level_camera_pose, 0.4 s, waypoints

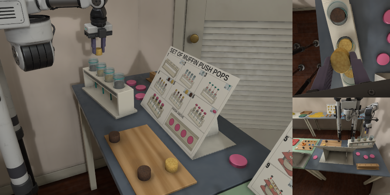R -216 308 1086, -12 98 17, 82 0 57, 31. Base. Camera 550, 0 45 89, 100 0 0
R446577522488598517582500557031 B500500500

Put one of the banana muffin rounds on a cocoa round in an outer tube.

R436582540488598517582500558029
